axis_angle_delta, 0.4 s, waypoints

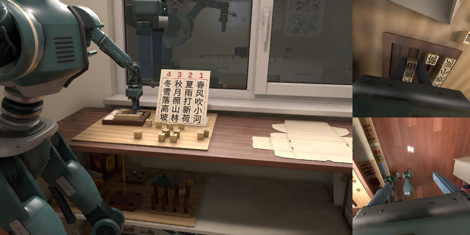R 401 -262 391, 0 0 -100, 0 -100 0, 110. L 145 624 47, 0 0 -100, -1 -100 0, 30. Base. Camera 523 -895 478, -11 95 -28, 99 12 0

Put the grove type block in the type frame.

right position: 0.0 0.0 0.0
left position: 1.1 -1.5 3.6; rotation: 0.02 0.03 -1.00 4.6
base: 0.0 0.0 0.0
